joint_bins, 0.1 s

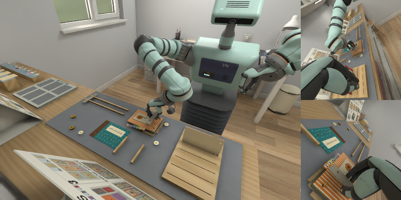R joints 116 48 -100 97 -137 133 -72, 531 -185 893, 0 -3 -100, 0 -100 3, 17, tips 13 25 104, 18 54 105, 4 54 105. L joints -4 134 47 127 148 -50 13, 384 128 1053, 0 0 -100, -54 84 0, 0, tips 12 -34 104, 18 -42 105, 4 -41 105. Torso joints 151. Base. Camera 979 37 1345, -72 -38 -58, -48 88 2

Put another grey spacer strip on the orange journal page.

127 125 128 126 128 128 130 5 128 128 128 128 128 128 128 128 128 128 128 128 128 128 128 128 0 128 128 128 128 128 128 128 128 128 128 128 128 128
